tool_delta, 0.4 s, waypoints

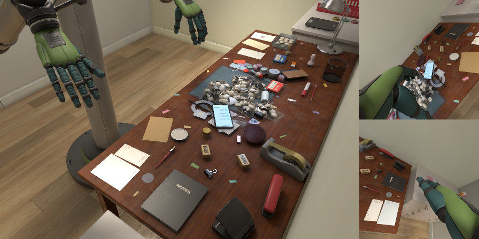R -246 355 532, 0 100 0, 62 0 -79, 29, tips 59 101 76, 27 141 100, 4 150 105, -17 142 101, -39 117 92. L 23 395 926, 0 100 0, -62 0 79, 96, tips 15 12 123, 21 -106 124, 4 -106 125, -13 -107 122, -28 -104 102. Camera 648, 0 65 76, 100 0 0

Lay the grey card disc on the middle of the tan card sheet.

R500500500500500500471t473478519i502471520m501390462r508395462l516419470
